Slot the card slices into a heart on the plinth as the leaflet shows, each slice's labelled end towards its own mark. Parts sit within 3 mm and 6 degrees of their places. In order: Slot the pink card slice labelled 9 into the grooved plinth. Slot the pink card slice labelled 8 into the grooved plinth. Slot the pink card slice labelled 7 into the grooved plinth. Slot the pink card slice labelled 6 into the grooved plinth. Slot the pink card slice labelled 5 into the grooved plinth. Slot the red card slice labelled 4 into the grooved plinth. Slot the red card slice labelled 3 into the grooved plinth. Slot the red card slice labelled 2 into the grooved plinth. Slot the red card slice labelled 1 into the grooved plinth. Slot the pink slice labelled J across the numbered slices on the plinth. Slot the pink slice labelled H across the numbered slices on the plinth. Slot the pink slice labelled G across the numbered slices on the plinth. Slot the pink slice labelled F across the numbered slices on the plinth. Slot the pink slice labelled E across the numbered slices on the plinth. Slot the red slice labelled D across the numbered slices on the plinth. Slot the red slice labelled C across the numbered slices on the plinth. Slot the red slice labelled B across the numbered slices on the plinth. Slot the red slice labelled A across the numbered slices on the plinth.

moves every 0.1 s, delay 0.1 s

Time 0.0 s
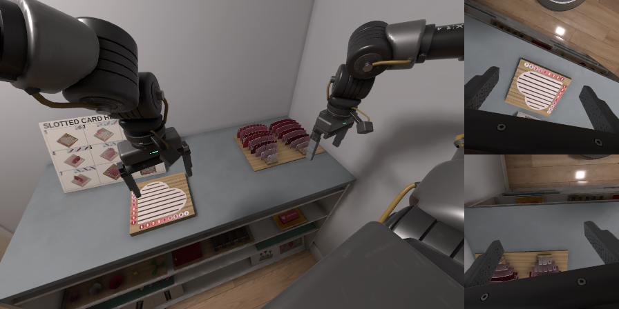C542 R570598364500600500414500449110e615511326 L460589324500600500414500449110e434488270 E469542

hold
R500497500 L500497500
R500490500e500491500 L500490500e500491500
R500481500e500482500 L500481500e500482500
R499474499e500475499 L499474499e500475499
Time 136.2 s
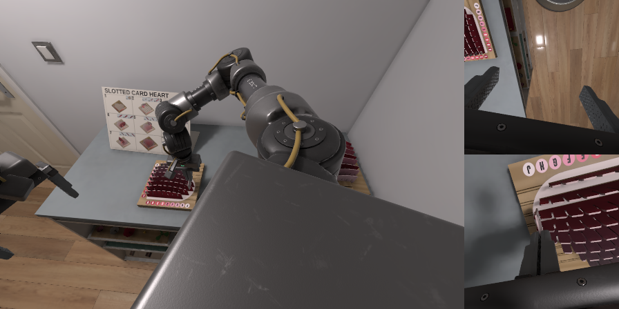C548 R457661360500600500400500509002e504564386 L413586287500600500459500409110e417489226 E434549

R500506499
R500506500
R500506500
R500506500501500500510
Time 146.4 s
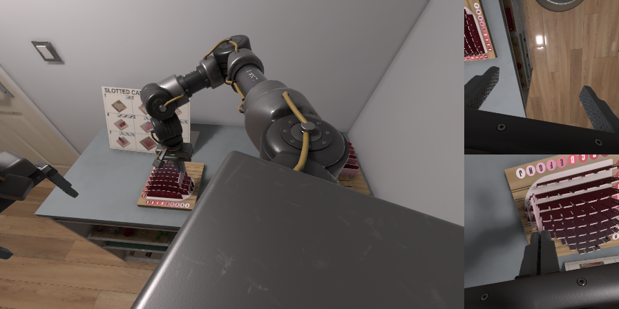C548 R452646360499600500400499509002e501556386 L413586287500600500458500409110e417489226 E434549

R500501500
R500504500500500499500
R501506500e496500499
R501506500e496499499
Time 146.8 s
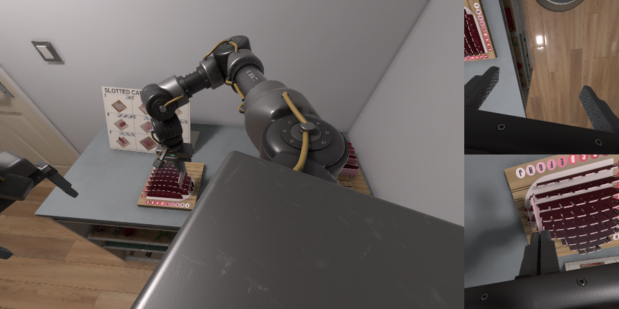C548 R452647360500600500400500509002e501557386 L413586287500600500459500409110e417489226 E434549

R501506500e499497500
R500506500
R500506500
R500506499
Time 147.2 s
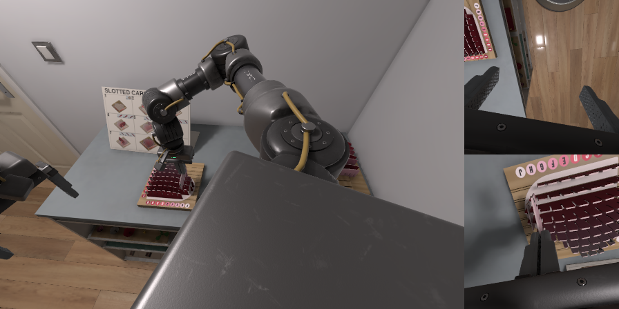C548 R452650360500600501400500509002e500556386 L413586287500600500459500409110e417489226 E434549

R501506499
R500506500
R500506500
R500506500
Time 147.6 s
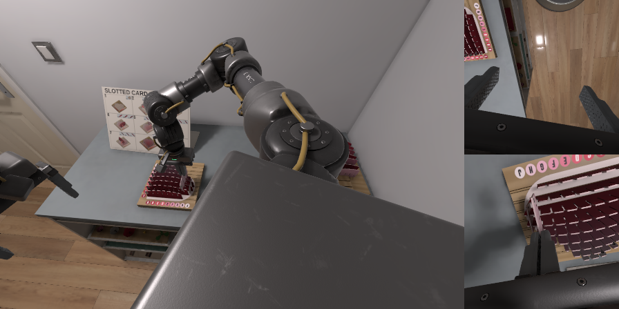C548 R452653360500600500400500509002e500558385 L413586287500600500458500409110e417489226 E434549

R500506500
R500506500
R500506499
R500506499
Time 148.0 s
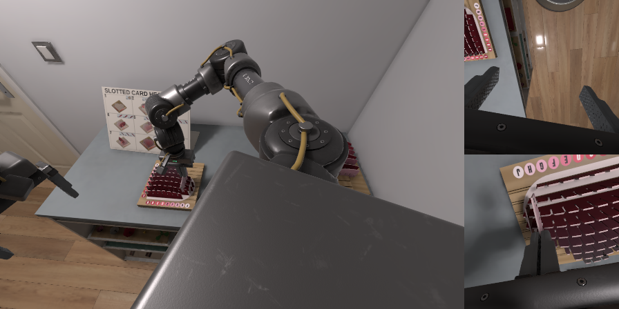C548 R452655360500600500400500509002e500559385 L413586287500600500458500409110e417489226 E434549

R500506500
R500506500
R500506500
R500506500
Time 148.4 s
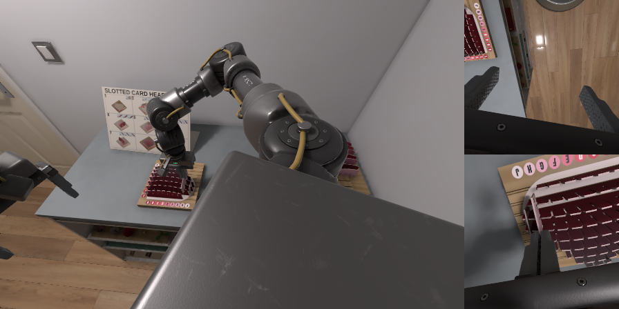C548 R452658360500600500400500509002e499561385 L413586287500600500459500409110e417489226 E434549

R500506500
R500506499
R500506499
R500506500
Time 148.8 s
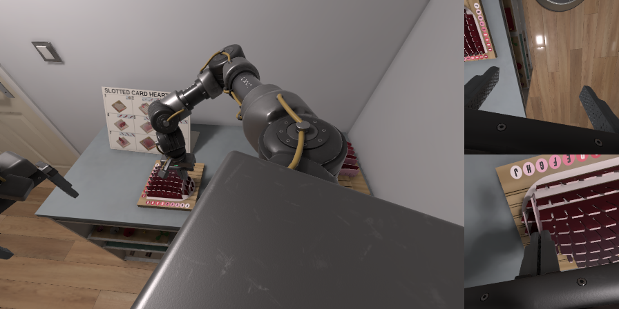C548 R452660360500600500400500509002e499562385 L413586287500600500459500409110e417489226 E434549

R500506500
R500505500500500500510
R500502500500500500507
R500499500
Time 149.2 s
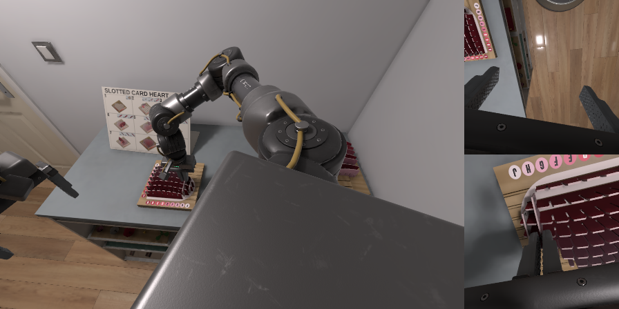C548 R452662360500600500400500509011e498563384 L413586287500600500459500409110e417489226 E434549

hold
hold
hold
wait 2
R500489500
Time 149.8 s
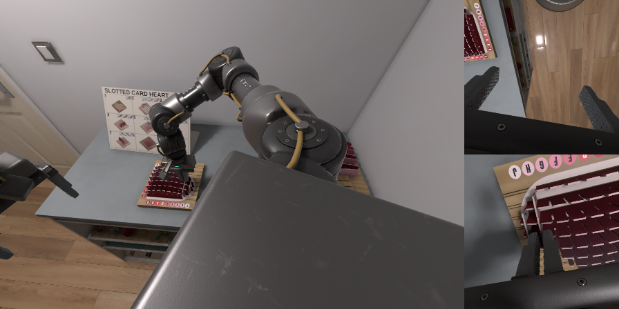C548 R452662360500600500400500509007e498563384 L413586287500600500459500409110e417489226 E434549

R503478500500501501500
R515469501500504501500
R532468503500508500517
R550475506500512499500e550483509
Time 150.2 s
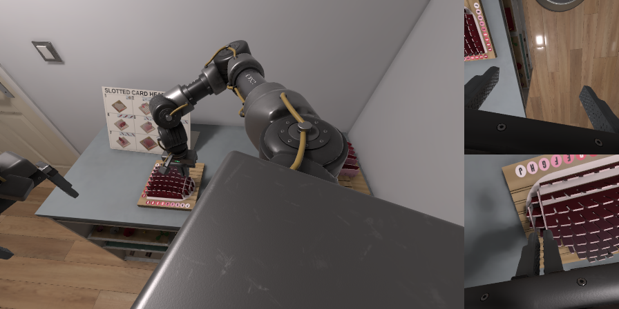C548 R456653360500600501401499512007e503560386 L413586287500600500459500409110e417489226 E434549

R562486507500514500500
R569495507500516500500
R570499508500517500500
R570500508499519499500
